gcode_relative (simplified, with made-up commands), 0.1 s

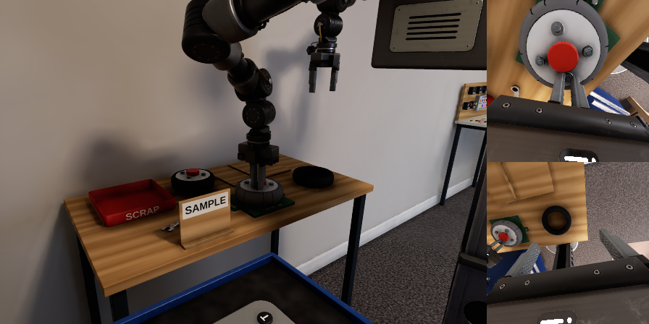R 440 -300 1170, 0 0 -100, -19 -98 0, 110. L 443 79 914, 0 0 -100, -99 -11 0, 13. Base. Camera -58 769 1255, 60 -74 -30, -78 -63 1

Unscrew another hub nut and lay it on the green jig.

T2 G91 G1 X-0.7 Y0.0 Z0.0 A0.0 B0.1 C11.8 S9.5
